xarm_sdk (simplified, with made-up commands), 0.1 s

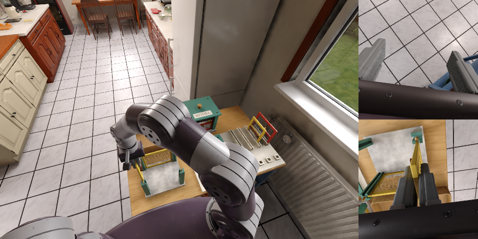R 368 68 1111, -9 -1 -100, -3 100 0, 10. L 132 439 1121, 47 49 -73, 72 -69 0, 94. Base. Camera 15 -21 1772, 63 -19 -75, -29 -96 0
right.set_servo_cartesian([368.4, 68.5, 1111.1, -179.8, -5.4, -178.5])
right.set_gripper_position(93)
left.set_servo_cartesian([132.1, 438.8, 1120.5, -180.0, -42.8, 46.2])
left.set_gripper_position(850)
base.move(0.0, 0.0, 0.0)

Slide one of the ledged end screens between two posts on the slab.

right.set_servo_cartesian([367.5, 68.9, 1102.5, -179.8, -5.4, -178.5])
right.set_gripper_position(3)
left.set_servo_cartesian([132.0, 439.0, 1120.5, -180.0, -42.8, 46.2])
base.move(0.0, 0.1, 0.0)
